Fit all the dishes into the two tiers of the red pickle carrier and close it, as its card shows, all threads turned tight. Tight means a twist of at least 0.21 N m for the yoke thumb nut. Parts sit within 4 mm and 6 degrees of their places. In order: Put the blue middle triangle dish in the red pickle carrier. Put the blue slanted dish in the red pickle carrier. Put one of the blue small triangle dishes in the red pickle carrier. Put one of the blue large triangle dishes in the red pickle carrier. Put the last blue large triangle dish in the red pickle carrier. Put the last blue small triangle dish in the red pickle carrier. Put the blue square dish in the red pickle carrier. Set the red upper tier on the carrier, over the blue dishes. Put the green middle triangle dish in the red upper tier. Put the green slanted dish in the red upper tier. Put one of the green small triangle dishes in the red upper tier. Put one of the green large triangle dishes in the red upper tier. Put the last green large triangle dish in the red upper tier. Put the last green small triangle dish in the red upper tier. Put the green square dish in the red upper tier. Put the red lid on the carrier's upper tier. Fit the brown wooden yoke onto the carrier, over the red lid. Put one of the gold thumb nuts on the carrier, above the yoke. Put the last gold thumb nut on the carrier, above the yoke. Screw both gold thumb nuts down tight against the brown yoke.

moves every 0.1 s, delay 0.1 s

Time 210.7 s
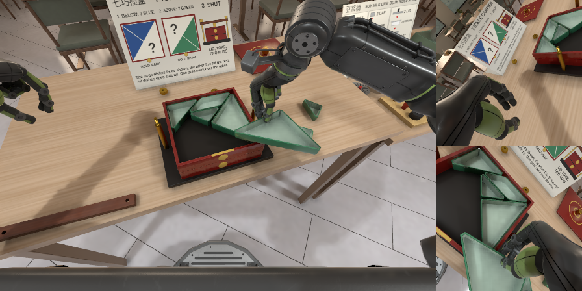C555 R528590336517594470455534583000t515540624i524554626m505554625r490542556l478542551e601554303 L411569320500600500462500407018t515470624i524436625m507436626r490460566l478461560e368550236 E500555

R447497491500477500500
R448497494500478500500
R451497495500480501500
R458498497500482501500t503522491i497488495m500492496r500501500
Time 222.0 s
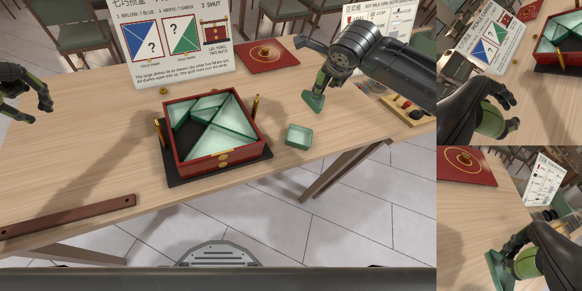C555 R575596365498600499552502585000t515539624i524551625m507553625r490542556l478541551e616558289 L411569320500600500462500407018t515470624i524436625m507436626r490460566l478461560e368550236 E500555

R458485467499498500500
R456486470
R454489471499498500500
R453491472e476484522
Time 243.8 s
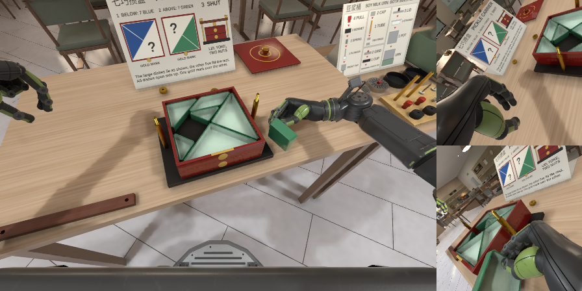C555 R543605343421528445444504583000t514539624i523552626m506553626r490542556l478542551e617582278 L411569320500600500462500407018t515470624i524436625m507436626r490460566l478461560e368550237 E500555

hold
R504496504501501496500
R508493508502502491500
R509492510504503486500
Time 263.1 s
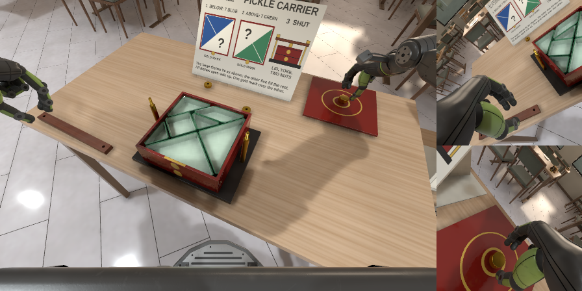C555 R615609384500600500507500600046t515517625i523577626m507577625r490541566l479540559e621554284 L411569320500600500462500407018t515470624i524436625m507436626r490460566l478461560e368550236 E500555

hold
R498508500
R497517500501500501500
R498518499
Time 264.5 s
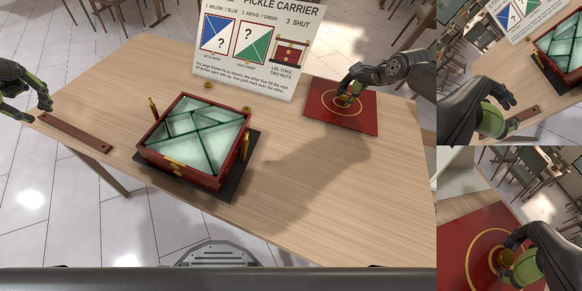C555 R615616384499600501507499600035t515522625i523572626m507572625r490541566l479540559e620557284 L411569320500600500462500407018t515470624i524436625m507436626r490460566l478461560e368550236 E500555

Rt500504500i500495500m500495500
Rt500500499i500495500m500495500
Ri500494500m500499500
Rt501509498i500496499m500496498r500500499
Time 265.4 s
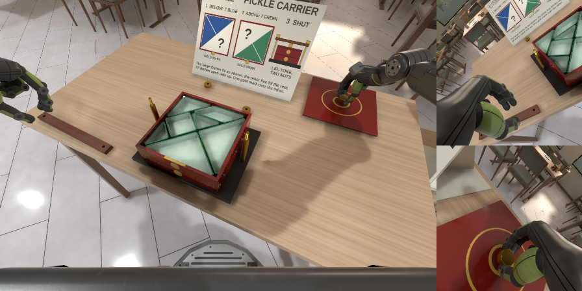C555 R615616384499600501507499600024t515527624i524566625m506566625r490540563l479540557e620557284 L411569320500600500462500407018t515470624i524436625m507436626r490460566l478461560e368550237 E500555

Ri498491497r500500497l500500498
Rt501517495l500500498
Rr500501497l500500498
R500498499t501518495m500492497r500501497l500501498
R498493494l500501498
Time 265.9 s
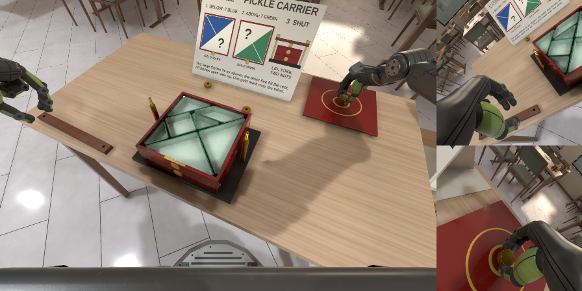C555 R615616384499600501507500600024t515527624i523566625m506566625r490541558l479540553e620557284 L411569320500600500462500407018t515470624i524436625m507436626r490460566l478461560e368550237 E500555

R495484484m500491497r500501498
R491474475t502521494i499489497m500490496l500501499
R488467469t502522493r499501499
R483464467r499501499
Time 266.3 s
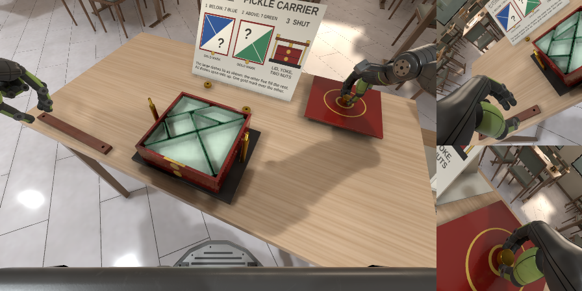C555 R612610376499600501507499600023t515528624i524566625m506566625r490542556l478542551e624554278 L410569320500600500462500407018t515470624i524436625m507436626r490460566l478461560e368550236 E500555

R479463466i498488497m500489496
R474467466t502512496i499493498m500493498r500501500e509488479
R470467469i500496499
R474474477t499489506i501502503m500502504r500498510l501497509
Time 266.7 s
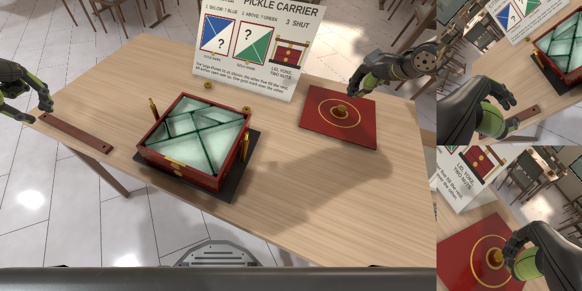C555 R602595362499600502507498600000t516547619i523556623m506555621r490543556l478542551e630551267 L411569320500600500462500407018t515470624i524436625m507436626r490460566l478461560e368550237 E500555

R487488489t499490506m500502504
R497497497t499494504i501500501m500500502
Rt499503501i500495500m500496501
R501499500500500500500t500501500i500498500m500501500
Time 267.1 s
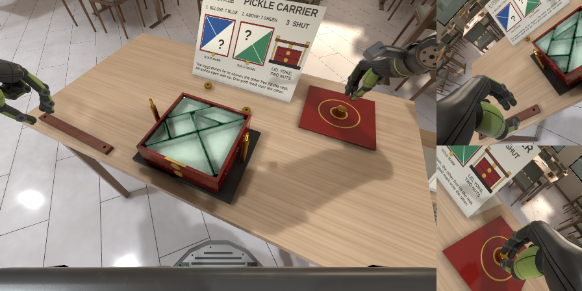C555 R597590358499600501507499600004t515538624i524557625m506556625r490541565l479539560e631549265 L411570320500600500462500407018t515470624i524436625m507436626r490460566l478461560e368550236 E500555

R505499505t500484500i500515500m500516500
R511500511t500476500i500518500m500521500
R516505517i500519500m500518500
R519509522i500510500
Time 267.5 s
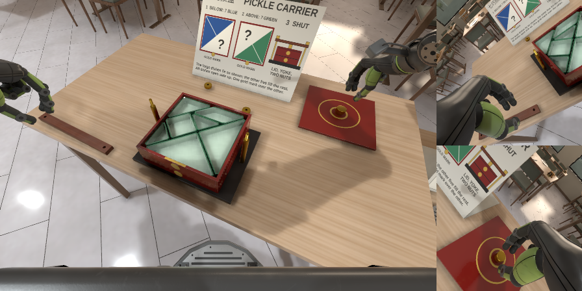C555 R600590362499600501507499600034t515522625i524570626m506572625r490541566l479539560e631549266 L411570320500600500462500407018t515470624i524436625m507436626r490460566l478461560e368550236 E500555

R519518521499500500500
R516527517
R511531511
R506529505
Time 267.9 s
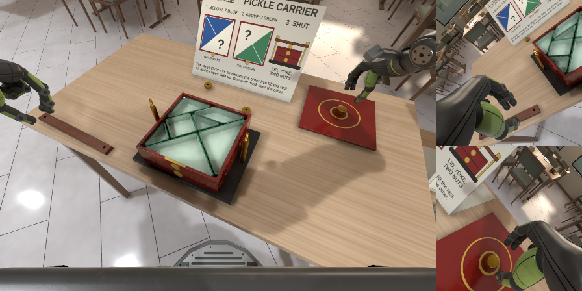C555 R608600370499600500507500600046t515516624i524577626m506578625r490541566l479539560e628551272 L411570320500600500462500407018t515470624i524436625m507436626r490460566l478461560e368550236 E500555

R503523501
R501516500
R500509500
R499503499
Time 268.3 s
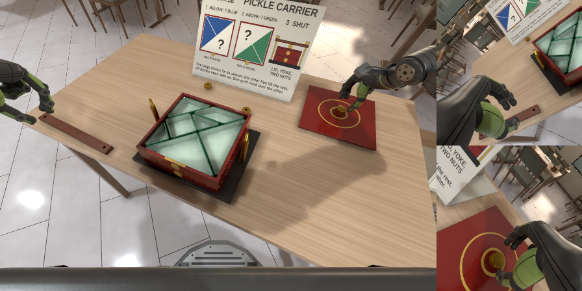C555 R609610371499600500507500600047t515516624i524577626m506578625r490541566l479539560e628554273 L411570320500600500462500407018t515470624i524436625m507436626r490460566l478461560e368550236 E500555

hold
R500499499
hold
R499506499
R497515499
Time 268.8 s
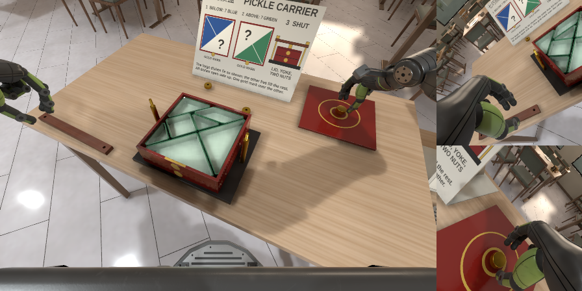C555 R609610371499600500507500600047t515516624i524577626m506578625r490541566l479539560e628555273 L411570320500600500462500407018t515470624i524436625m507436626r490460566l478461560e368550236 E500555

R498518499
R499515499e499501502
R500509499
hold
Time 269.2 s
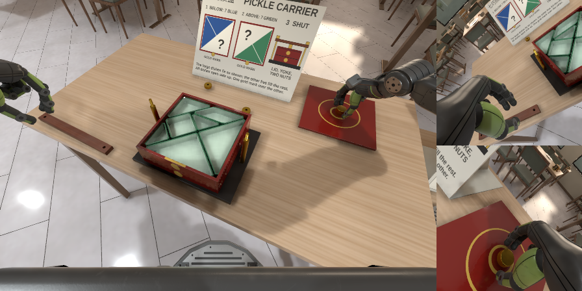C555 R608617371499600500507500600047t515516624i524577626m506578625r490541566l479539560e627556274 L411570320500600500462500407018t515470624i524436625m507436626r490460566l478461560e368550236 E500555

hold
hold
Rt500506500i500494500m500495500
hold
Rt500506500i500494500m500495500
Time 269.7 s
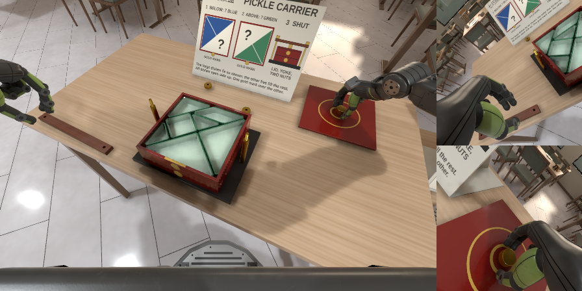C555 R608618371499600500507500600041t515519624i524574626m506575625r490541566l479539560e627556274 L411570320500600500462500407018t515470624i524436625m507436626r490460566l478461560e368550236 E500555

Rt500505500i500494500m500495500
Rt500504500i500494500m500495500
Rt500504500i500494500m500495500
Rt500504500i500499500m500495500
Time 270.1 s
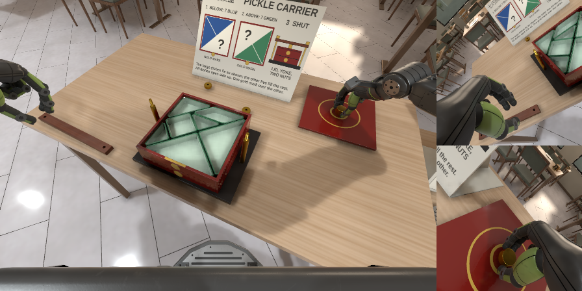C555 R608618371499600500507500600028t515525625i524567626m506569625r490541566l479539560e627556274 L411570320500600500462500407018t515470624i524436625m507436626r490460566l478461560e368550236 E500555

Rt500501499i499497499m500499499
Rt501513496i499491497m500494497r500500499l500501498
Rt502523493i498487496m500490496r500500497l501500497
Rl501500497
Rm500490497r500500497l501500497
R500499499t502522493i498487496r500500497
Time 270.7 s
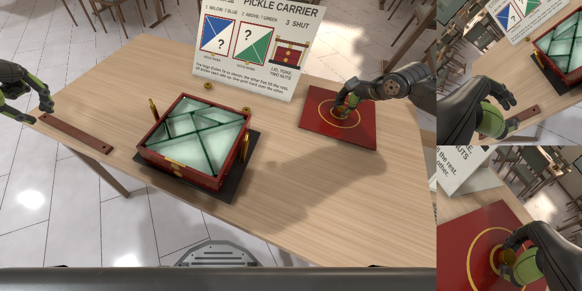C555 R608618371499600500507500600024t515527624i524566625m506567625r490541563l479539557e627556274 L411570320500600500462500407018t515470624i524436625m507436626r490460566l478461560e368550236 E500555

Rl500500498
Rm499490496r500501497l500500498
R500498499
Rr500501497l500501498
Rt502522493l500501498
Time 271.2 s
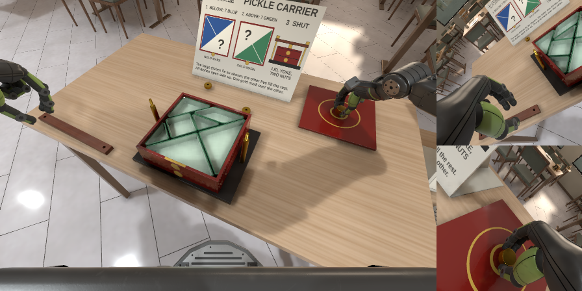C555 R608618371499600500507500600024t515527624i524566625m506567625r490541559l479539554e627556274 L411570320500600500462500407018t515470624i524436625m507436626r490460566l478461560e368550236 E500555

R500497499t502523492m500489496r500501498
R500494499t502524492i498486496r500501498l500501499
R500491499t502526490i498485495m500488495l500501499
R500488500t503529489i497484495m500487495r500501499l500501499
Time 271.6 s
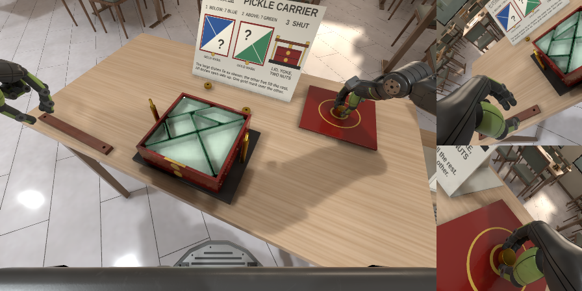C555 R608618371499600500507500600024t515527624i524566625m506567625r490542556l478541552e627556273 L410570320500600500462500407018t515470624i524436625m507436626r490460566l478461560e368550236 E500555

R499486500
R499484500
R499486499i498483494m500486494
R500492499
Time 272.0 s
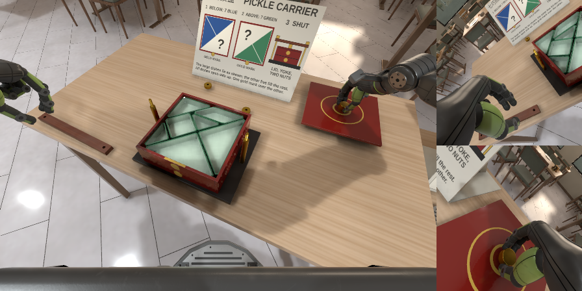C555 R608613371499600500507500600023t515528624i524566626m506567625r490543556l478542551e627555273 L411570320500600500462500407018t515470624i524436625m507436626r490460566l478461560e368550236 E500555

hold
hold
hold
R498490494
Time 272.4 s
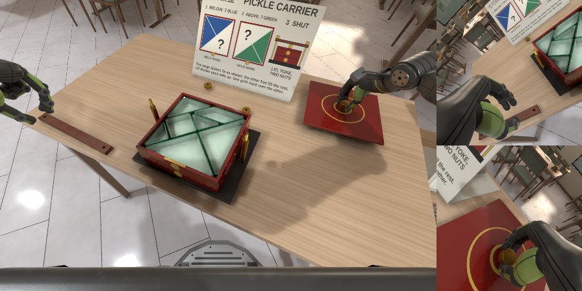C555 R608612371499600500507500600023t515528624i525565625m506567625r490543556l478542551e627555273 L410570320500600500462500407018t515470624i524436625m507436626r490460566l478461560e368550236 E500555

R497482489
R496476485
R494474483
R489471482
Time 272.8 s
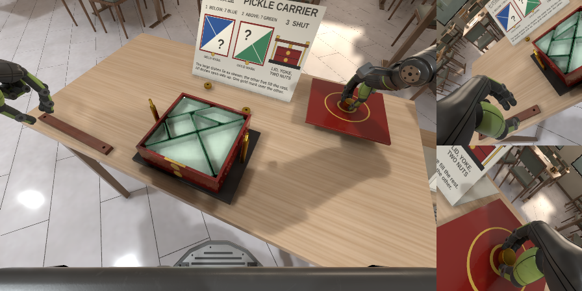C555 R607605366499600500507500600023t515528624i525565625m506567625r490543556l478542551e629553269 L410570320500600500462500407018t515470624i524436625m507436626r490460566l478461560e368550236 E500555

R485468481
R479466480500501500500
R473465480
R468467482
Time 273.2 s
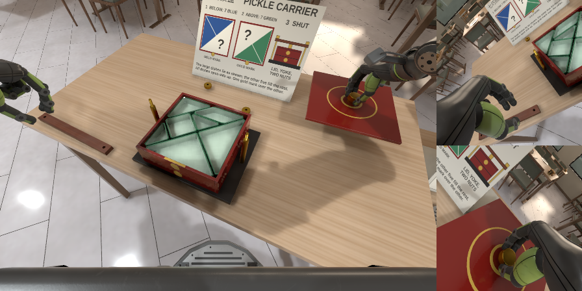C555 R599592358499600501508499600023t515528624i525565625m506567625r490543556l478542551e631550264 L410570320500600500462500407018t515470624i524436625m507436626r490460566l478461560e368550236 E500555

R464471485e497490507
R460474487500501499500e494489514
R458477488e492490518
R456480489e489492523
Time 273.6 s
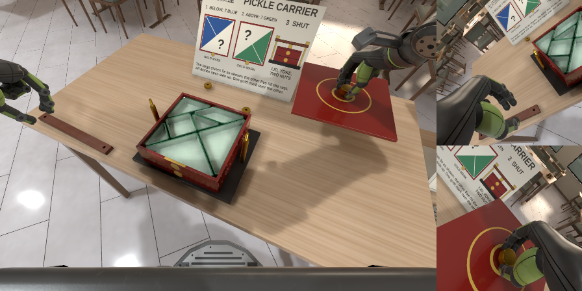C555 R583581352500600501509499600023t515528624i525565625m506567625r490543556l478542551e630546267 L410570320500600500462500407018t515470624i524436625m507436626r490460566l478461560e368550236 E500555

R456482491e486491526
R456485492500501500500e484489527
R455487491e481487528
R454488492
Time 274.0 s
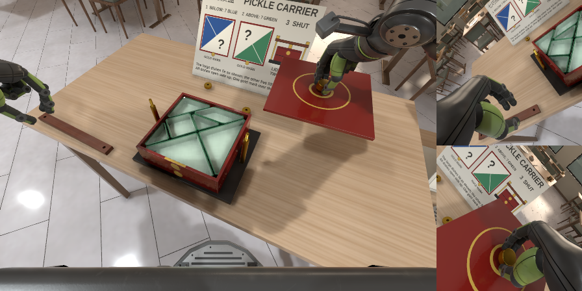C555 R564574348501600501510499599023t515528624i525565625m506567625r490543556l478542551e625542278 L411570320500600500462500407018t515470624i524436625m507436626r490460566l478461560e368550236 E500555

R454489492
R454490492500501500500
R455492493
R454493493e465486528
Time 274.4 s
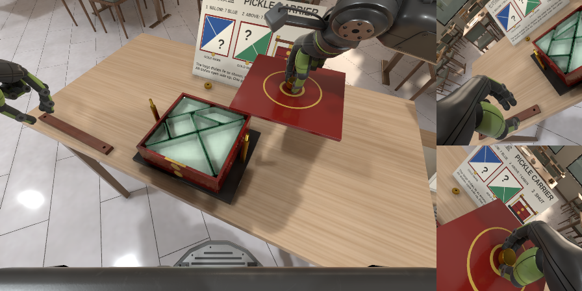C555 R543571345501600501511499599023t515528624i525565625m506567625r490543556l478542551e614537291 L411570320500600500462500407018t515470624i524436625m507436626r490460566l478461560e368550236 E500555

R454494492500500499500e463486526
R454495492501501499500e460488525
R454497492e459490522
R455497492t505529489e458492519
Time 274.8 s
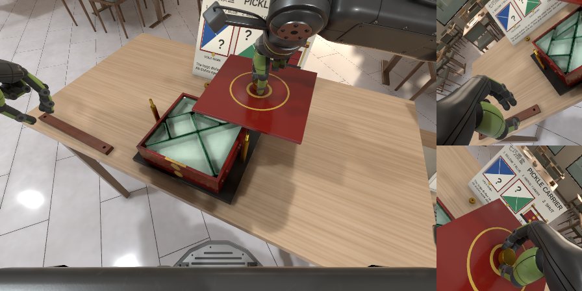C555 R523570342502600501512499599023t515528624i525565625m506567625r490543556l478542551e597532303 L411570320500600500462500407018t515470624i524436625m507436626r490460566l478461560e368550236 E500555

R455499492e456494517
R455501492501501500500e456494514
R456504491e455489509
R458510491e457488505
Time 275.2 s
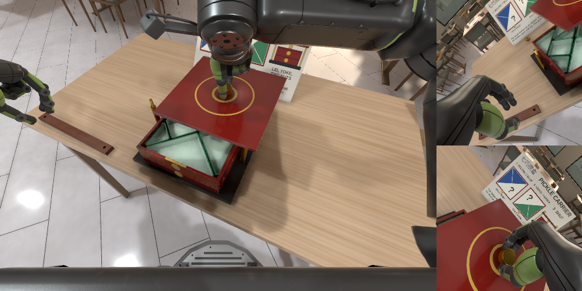C555 R502571339502600501513498599023t515528624i525565625m506566625r490543556l478542551e578529310 L411570320500600500462500407018t515470624i524436625m507436626r490460566l478461560e368550236 E500555

R463516492e461497505
R475523494e472508505
R488528496e484515505
R497528498e492514504
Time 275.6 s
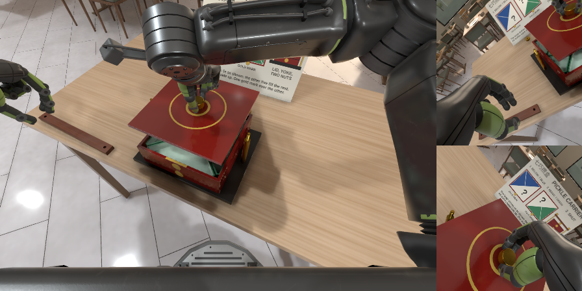C555 R488580336503600501513498599023t515528624i525565625m506566625r490543556l478542551e563528313 L411570320500600500462500407018t515470624i524436625m507436626r490460566l478461560e369550236 E500555

R500523498
R501518498
R501512498
R501506499
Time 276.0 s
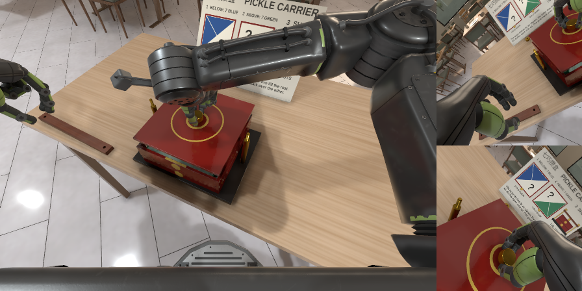C555 R487591336502600501513498599023t515528624i525565625m506566625r490543556l478542551e561534314 L411570320500600500462500407018t515470624i524436625m507436626r490460566l478461560e368550236 E500555

hold
hold
hold
hold
hold
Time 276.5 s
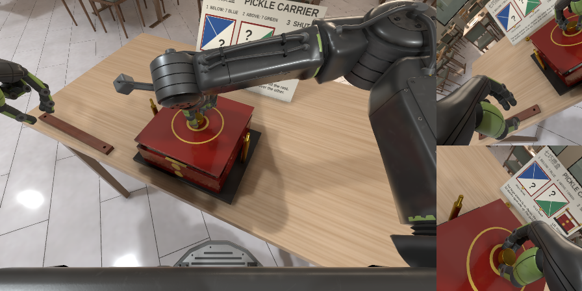C555 R487592336502600501513498599023t515528624i525565625m506566625r490543556l478542551e561535315 L411570320500600500462500407018t515470624i524436625m507436626r490460566l478461560e368550236 E500555

hold
R502497498
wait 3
R500500498
R499503497499500500500
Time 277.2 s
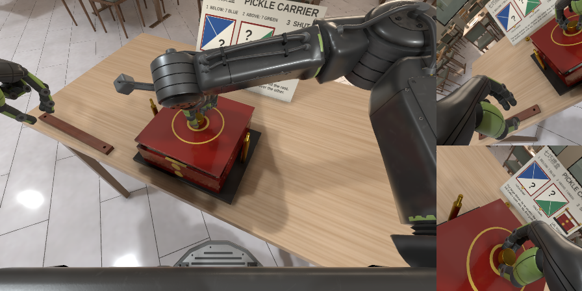C555 R488592335502600501513498599023t515528624i525565625m506566625r490543556l478542551e561535315 L411570320500600500462500407018t515470624i524436625m507436626r490460566l478461560e368550236 E500555

R500504497
R501504498
R501504499
R501504499
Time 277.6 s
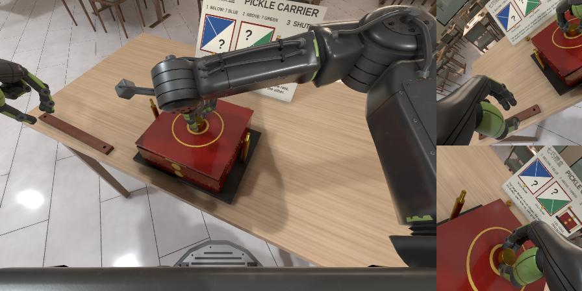C555 R487595335502600500513499599023t515528624i525565625m506566625r490543556l478542551e560537315 L411570320500600500462500407018t515470624i524436625m507436626r490460566l478461560e369550236 E500555

R501503499
R501502499
hold
hold
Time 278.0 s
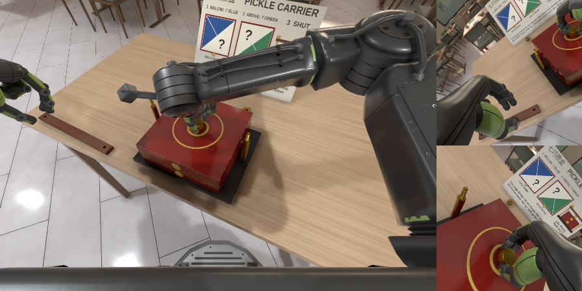C555 R487597335502600501513499599023t515528624i525565625m506566625r490543556l478542551e560538315 L411570320500600500462500407018t515470624i524436625m507436626r490460566l478461560e369550236 E500555

R501498499
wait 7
R501499499t503521493i497488496m500491496 Lt500507500i500493500m500493500
Rt501506499i499496499m500497499 Lt500514500i500486500m500486500
Rt500499500i500501500m500501500
Rt500497500i500503500m500503500
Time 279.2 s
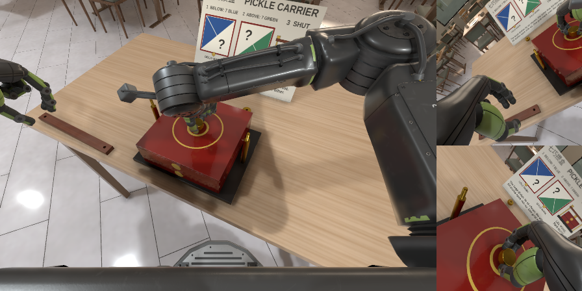C555 R487597335502600500513499599024t515527624i525566625m506567625r490543556l478542551e560538315 L411570320500600500462500407032t515476624i524429625m507429626r490460566l478461560e369550236 E500555

Rt500495500i500505500m500505500
Rt500489500i500512500m500512500r500499502l500499501
Rt500491500i499509500m500508500r500498506l501498505
Rt500495500i499505500m500504500r500499505l501499504
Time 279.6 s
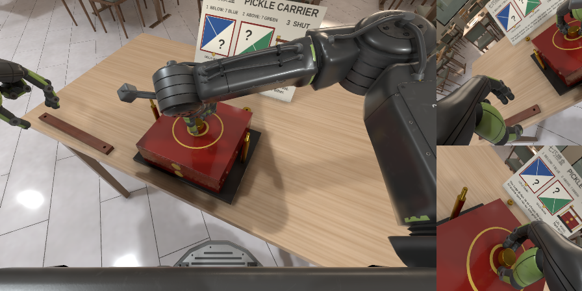C555 R487596335502600500513499599037t515521624i525573626m506574625r490543556l478541551e560538315 L411570320500600500462500407046t515484624i524422625m507422626r490460566l478461560e368550236 E500555

Rr500497504l500499503
Rr500498503l501498503
R502496499r500499503 L501502499
R504488498500499500500r500500502 L499512501
